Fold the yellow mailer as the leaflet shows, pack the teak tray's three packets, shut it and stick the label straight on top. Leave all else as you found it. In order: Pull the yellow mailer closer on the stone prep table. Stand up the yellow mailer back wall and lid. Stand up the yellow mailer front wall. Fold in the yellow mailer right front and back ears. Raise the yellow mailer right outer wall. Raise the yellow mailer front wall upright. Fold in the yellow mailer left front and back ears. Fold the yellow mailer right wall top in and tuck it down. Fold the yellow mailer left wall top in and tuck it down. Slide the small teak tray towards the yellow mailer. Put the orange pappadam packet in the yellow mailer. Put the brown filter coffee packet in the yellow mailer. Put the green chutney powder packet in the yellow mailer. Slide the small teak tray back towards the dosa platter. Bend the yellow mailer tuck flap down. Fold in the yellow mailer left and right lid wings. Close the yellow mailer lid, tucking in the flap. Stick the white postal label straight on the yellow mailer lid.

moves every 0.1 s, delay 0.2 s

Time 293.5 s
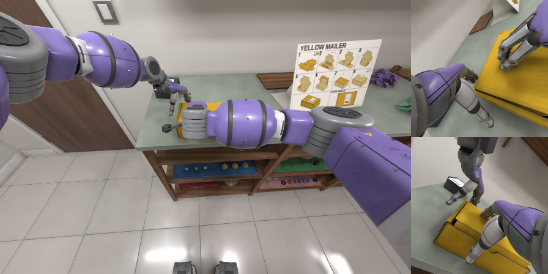C550 R490596350500594535500465594096t515490624i521605624m504609625r488605621e565554297 L472598376498600497435497424096t515510624i521396624m504396625r487395622e429518300 E500550

R500512497502500500500
Rm500496500
Rm501495501
Rm501494501
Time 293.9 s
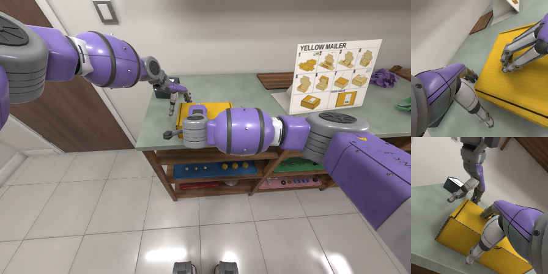C550 R490599350500592539501461592096t515489623i521606624m504610625r487606621e565556296 L472598377498600497435497424096t515510624i521396624m504396625r487395622e429518300 E500550

Rm501493501
R500501499i501498501 L497495501501500499500t500499500i500501501m500501500r500501500
R501490499498499499500m500492501 L491481502503500497500
R505479499498497499500i500497501r500499500e510484504 L485470502505502495500t500498501i500503501m501500500r500503500
R515470501498493500500m500498501 L483468501508505491500m500502500
R527471503498488500500i499500500m500501500 L482474499511508489500t500496501i500504501m500504500r500503500
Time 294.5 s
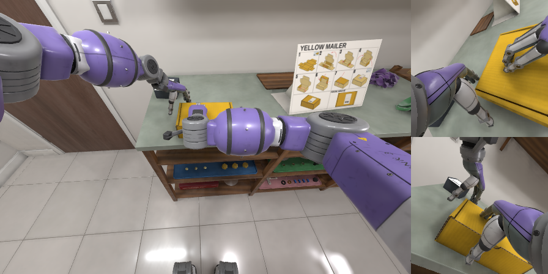C550 R490596349500592538499462592096t515489623i522604625m504603625r487606621e567554297 L469593377500600500434500425096t515509624i521397625m504397625r487396622e424515297 E500550

R537474506498483500500m500502500 L482478500513508487500t500490502i500504501m500502500
R543479506498481499500e559474477 L483482501514506486500t500499500i500501500r500500499
R545482506498480499500i500501500 L484487501514503486500t500498500i500501500m500501500r500503500
R543486505498480500500 L485491501514501486500t500488501i500506501m500505500r500505500
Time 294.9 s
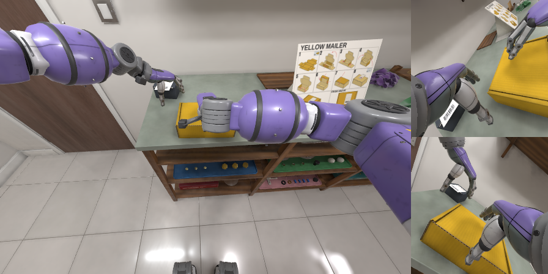C550 R502585351494593535482464592096t515489623i521604625m504604626r488605621e586544291 L463582378517597515429523433087t515503625i521401626m504399625r487400622e408521290 E500550

R542491505498479500500 L485495502514500485500t500499500i500502500m500503500r500503500
R539496504498480499500 L486497503513499485500t500500499i500502499m500505500r500504500
R537502504497480499500 L487499503513498485500t500503499m500504500r500503500
R534505503497480499500e517477483 L487499503513497485500t500500499i500502499m500505500r500505500
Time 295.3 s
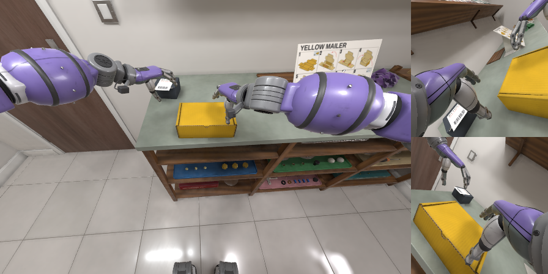C550 R519580353485594530456466583096t515489623i521603625m504604626r487605621e604536279 L458578379535587533435549441079t515498626i521405626m504403625r487403622e398535282 E500550

R531507503498482499500e511479488 L488501503512496487500t500498500i500504500m500504500
R528507504499485499500 L490501503511495488500t500497500i500505500m500504500r500503500
R527509504498485498500 L491502504510493490500t500497500i500505500m500504500r500503500
R528510503498484498500 L491503504508490491500t500497500r500503500
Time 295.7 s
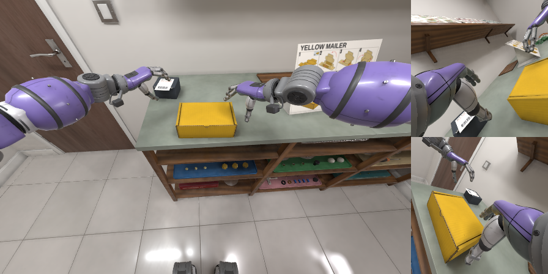C550 R532582353480595523435470570096t515489623i521603625m504604626r487605621e609528274 L453577381548572550448569449076t515499625i521408625m504408625r487408622e396550276 E500550

R529510502498482499500 L491503503506486493500t500497500i500504500m500504500r500504500
R531511502498480499500 L492504503504483496500t500497500
R525509501498483499500 L493504503501481498500i500504500m500505500r500504500
R512505500499490499500 L494503504499480500500t500497500i500503500m500503500
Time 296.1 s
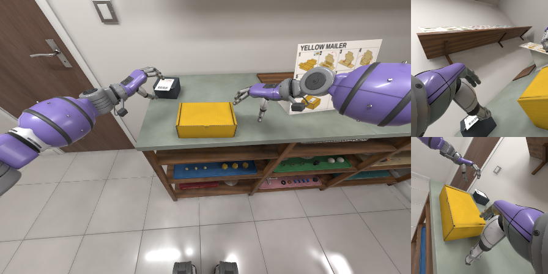C550 R544586355478596516420473554096t515489623i521603625m504604626r487605621e610535272 L449577383546561564465579450067t515495625i521413625m504413625r487412622e396561270 E500550

L494503503498480501500t500497500i500504500m500504500r500504500
R500500500 L495503503498480501500t500497500r500503500
L496504503498480501500t500497500i500504500m500504500r500504500
L495504504498480501500t500497500
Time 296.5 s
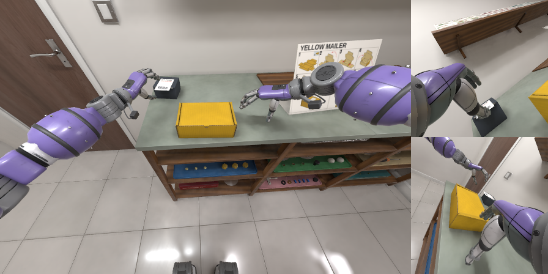C550 R549587354477597511414474544096t515489623i521603625m504604626r487605621e609537274 L445578385527562574480578441059t515492625i521417625m504417625r487417622e398567267 E500550

L496503503498484501500t500496500
L498502502499491501500
Lt500496500i500503500m500502500
Lt500487498i500508499m500504499
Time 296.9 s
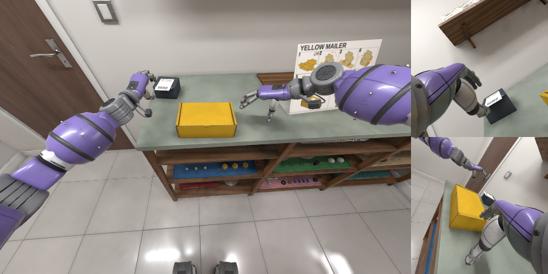C550 R549587355477597511414475544096t515489623i521603625m504604626r487605621e609537274 L443580386508564576494576436052t515488625i521420625m504420626r487420622e402573268 E500550

Lt500499500i500499500m500500499
Lm500498500
Lt500511501i501488502m500494501r500505499
Lt500517501i502484502m501487502r501522490
